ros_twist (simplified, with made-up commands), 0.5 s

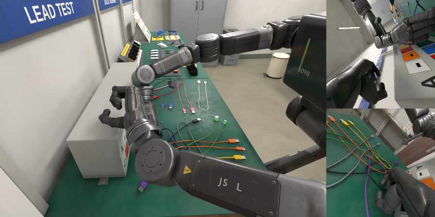R 601 16 -4, 3 1 -100, -14 99 0, 9, tips 17 30 106, 18 65 108, 7 44 74, -10 41 65, -22 39 58. L 702 103 202, 90 -42 -6, 39 87 -32, 9, tips 18 -30 107, 18 -64 108, 6 -44 74, -10 -41 66, -21 -39 59. Base. Camera 569 463 431, -2 -83 -56, -100 4 -2

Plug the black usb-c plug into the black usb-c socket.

right_twist: {linear: {x: 0.004, y: -0.001, z: 0.039}, angular: {x: 0.01, y: -0.21, z: -0.10}}
right_gripper: {position: 0.009}
right_thumb: {thumb_x: 0.000, thumb_y: 0.000, thumb_z: 0.000}
right_index: {index_x: 0.000, index_y: 0.000, index_z: 0.000}
right_middle: {middle_x: 0.000, middle_y: 0.000, middle_z: 0.000}
right_ring: {ring_x: 0.000, ring_y: -0.002, ring_z: 0.000}
right_little: {little_x: 0.000, little_y: 0.000, little_z: 0.000}
left_twist: {linear: {x: 0.000, y: 0.000, z: 0.000}, angular: {x: 0.00, y: 0.00, z: 0.00}}
left_gripper: {position: 0.009}
left_thumb: {thumb_x: 0.000, thumb_y: 0.000, thumb_z: 0.000}
left_index: {index_x: 0.000, index_y: 0.000, index_z: 0.000}
left_middle: {middle_x: 0.000, middle_y: 0.000, middle_z: 0.000}
left_ring: {ring_x: 0.000, ring_y: 0.000, ring_z: 0.000}
left_little: {little_x: 0.000, little_y: 0.000, little_z: 0.000}
cmd_vel: {linear: {x: 0.000, y: 0.000}, angular: {z: 0.000}}
